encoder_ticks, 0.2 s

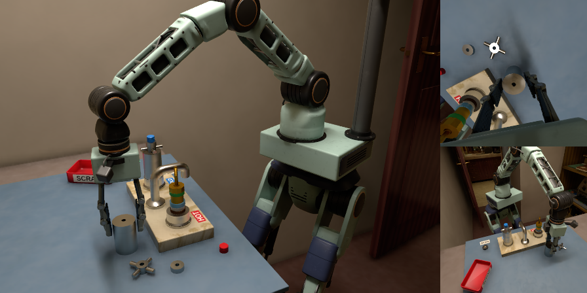R joints 4 46 -6 78 5 56 110, 615 -77 82, -1 0 -100, 86 -51 -1, 56. Torso joints 364. Base. Camera 992 601 581, -66 -65 -39, -70 71 0
2095,2573,1985,2935,2103,2691,3303,56,364,0,0,2048

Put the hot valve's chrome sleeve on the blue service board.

2095,2573,1985,2935,2103,2690,3303,61,364,0,0,2048
